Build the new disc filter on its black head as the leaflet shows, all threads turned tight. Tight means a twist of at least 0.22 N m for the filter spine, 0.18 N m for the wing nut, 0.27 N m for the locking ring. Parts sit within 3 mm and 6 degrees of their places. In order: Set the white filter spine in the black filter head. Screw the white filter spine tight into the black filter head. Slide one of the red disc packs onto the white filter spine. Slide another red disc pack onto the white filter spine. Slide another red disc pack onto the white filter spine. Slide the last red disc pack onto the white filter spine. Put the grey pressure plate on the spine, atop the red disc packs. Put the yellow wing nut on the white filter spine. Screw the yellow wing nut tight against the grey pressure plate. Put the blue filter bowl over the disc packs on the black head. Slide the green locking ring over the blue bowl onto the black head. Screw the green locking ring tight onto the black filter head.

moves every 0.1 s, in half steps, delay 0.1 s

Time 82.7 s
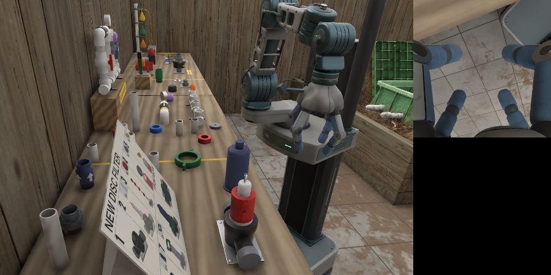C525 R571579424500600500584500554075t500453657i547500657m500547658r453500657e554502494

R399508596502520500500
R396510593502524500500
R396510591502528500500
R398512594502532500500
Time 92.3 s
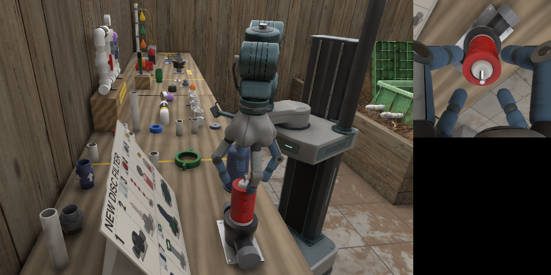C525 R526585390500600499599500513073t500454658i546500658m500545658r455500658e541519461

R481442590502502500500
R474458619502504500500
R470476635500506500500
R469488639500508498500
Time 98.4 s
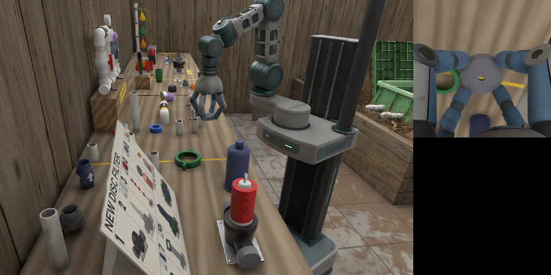C525 R504598516500600500593500463052t500464657i535500657m500535658r465500657e559500552

R507474366500468500500
R514474365500468500500
R518474366498470500500
R523474368498472500500
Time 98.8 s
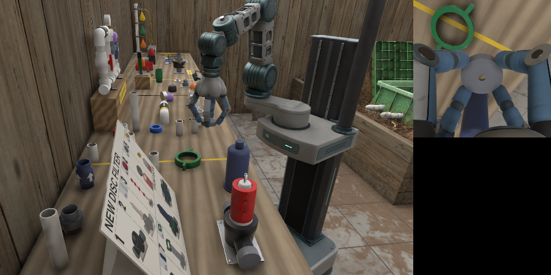C525 R506593488500600501599500486052t500464657i535500657m500535658r465500657e550500540

R527474369498474500500
R530476367500476500500e473516419
R529476369500480500500e477520414
R531476372498482500500e480522410
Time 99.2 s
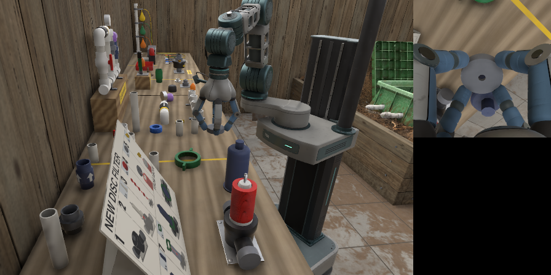C525 R512587460500600501600500504052t500464657i535500657m500535658r465500657e544502524

R532474368498486500500
R530476367498490500500
R528476367500492502500
R525476368500492502500
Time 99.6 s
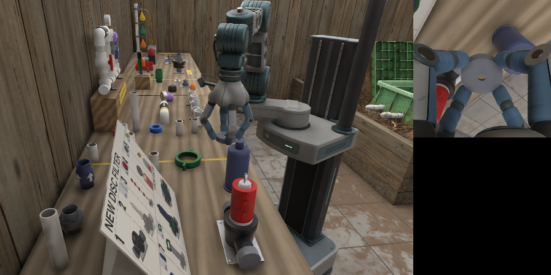C525 R518582433501600500599499513052t500464657i535500657m500535658r465500657e540507504

R526476366
R525478368498498500500
R522484374498498500500
R519490383
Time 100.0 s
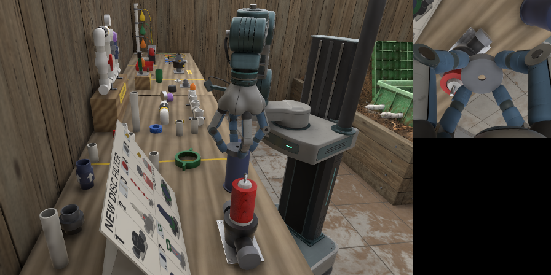C525 R523577406501600501599499517052t500464657i535500657m500535658r465500657e539513479

R515500409
R510512445
R502514476
R498508493
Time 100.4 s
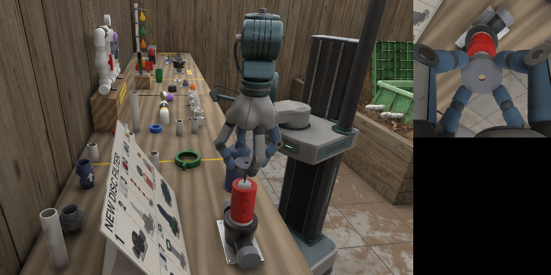C525 R526578389500600501598500517052t500464657i535500657m500535658r465500657e541520460

R500502498498498500500
Re495506503
R500498500
hold
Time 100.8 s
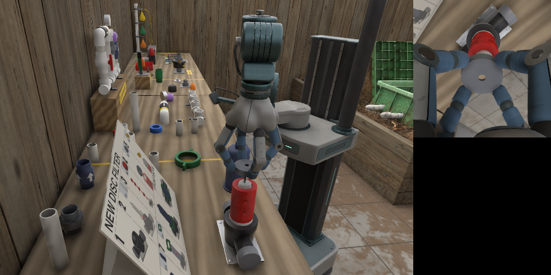C525 R526579389500600500598500518052t500464657i535500657m500535658r465500657e541520459

hold
R503512503
R503526503500500502500e486546505
R503534503e483556504
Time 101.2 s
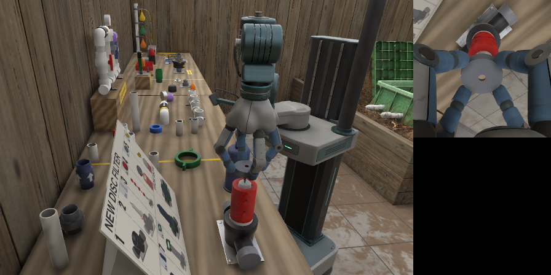C525 R526580389500600500598500518052t500464657i535500657m500535658r465500657e540521459

R501536502e487544503
R502534500e493526502
R500532500e496526501
R500522498e500514502
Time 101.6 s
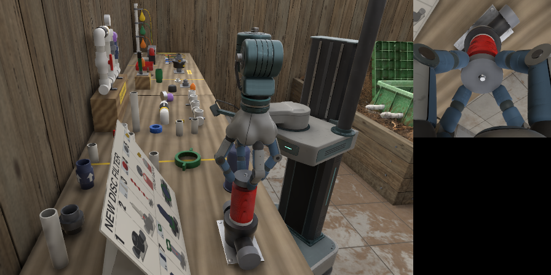C525 R527587389500600500598501518052t500464657i536500657m500535658r465500657e537531460

R500506498
R500498498500500500500
hold
R500500498
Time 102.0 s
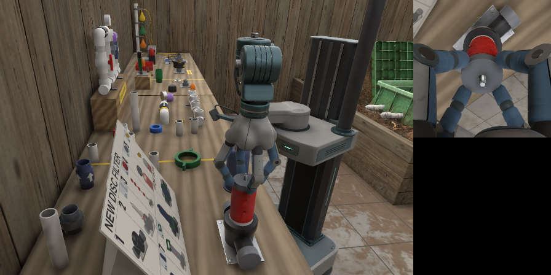C525 R526589389500600500598500518052t500464657i536500657m500535658r465500657e537534460

Rt500504499i494500498m500493497r506500498
Rt500501500i499500500m500501500r499500500
Rt500498500i502500500m500502500r498500500
Rt500496500i504500500m500504500r496500500
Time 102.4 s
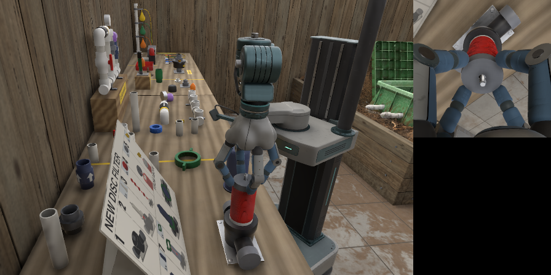C525 R526589389500600500598500518054t500463657i537500657m500536658r464500657e537534459

Rt500494500i506500500m500507500r494500500
Rt500495500i506500500
Ri503500500m500504500
hold
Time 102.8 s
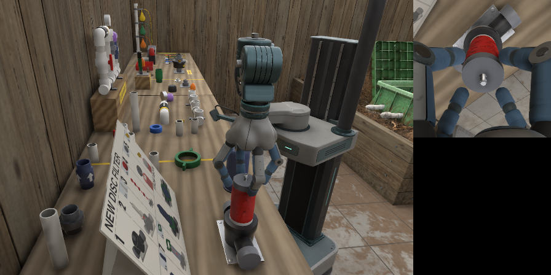C525 R527589389500600500598500518066t500457657i543500657m500542658r459500657e537534459

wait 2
R500472502
R499450504
R501458502
R500484500e495484495
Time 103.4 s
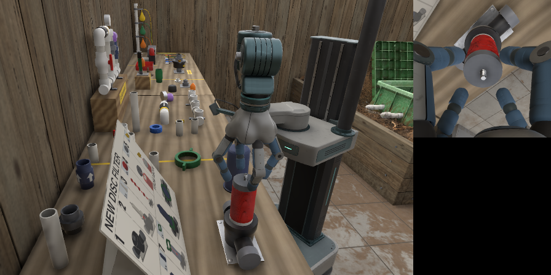C525 R526584389500600500598500518067t500457657i543500657m500543658r458500657e538528460

Re488494491
hold
Re490498489
R500496506t500505500i494500500m500494500r505500500
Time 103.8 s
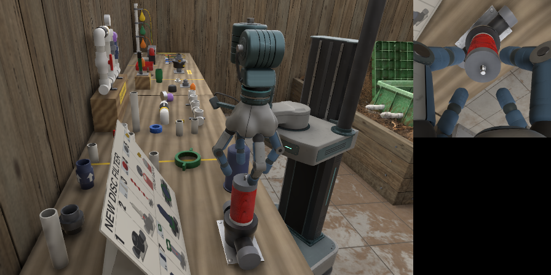C525 R526582389500600500598500518067t500457657i543500657m500543658r458500657e537526459

R490482531500502500500t500512500i488500500m500488500r511500500
R483468560500504500500i488500500m500488500r511500500
R473464596500508498500t500512500i488500500m500487500r511500500
R466474617500510498500t500501500i498500499m500497499r502500500
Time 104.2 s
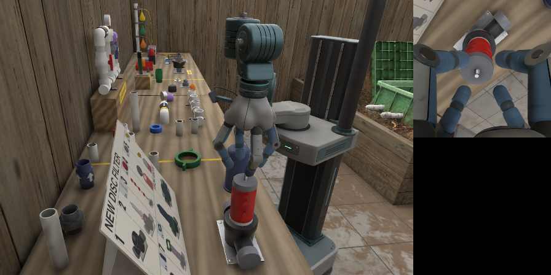C525 R525579395499600500599501517049t500466657i534500657m500534658r466500657e535523463

R462484631500514498500t500504499i493500498m500492497r507500498e472482610
R462492635502514499500t500504500i496500500m500496500r504500500e477488608
R462500633502516499500i497500501
R464504633502518499500i498500501r502500501
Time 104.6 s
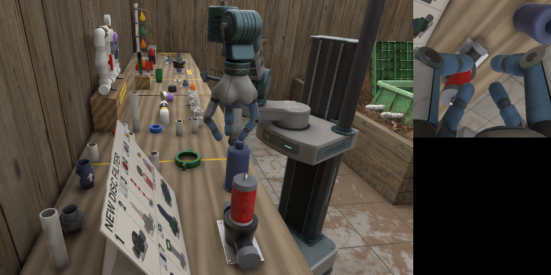C525 R517574420499600499600501508035t500472657i527500656m500526656r473500656e530519485

R463508635500520498500t500502499i496500499m500497499r504500499
R463512635500522498500t500500501i499500500m500499500r499500500
R464518633502524499500t500500501m500501500r500500501
R464520633503528497500t500500501r499500501
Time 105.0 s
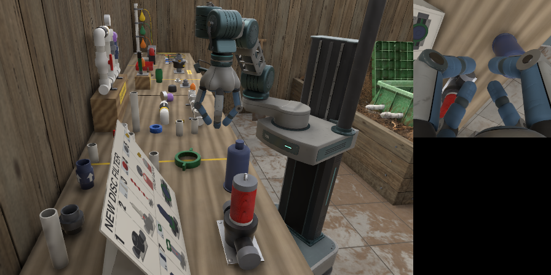C525 R510575448499600499600501494030t500475657i524500657m500524657r476500657e530520508

R464524631502532499500
R464526631500536498500
R464530631500542498500
R465532629502546499500
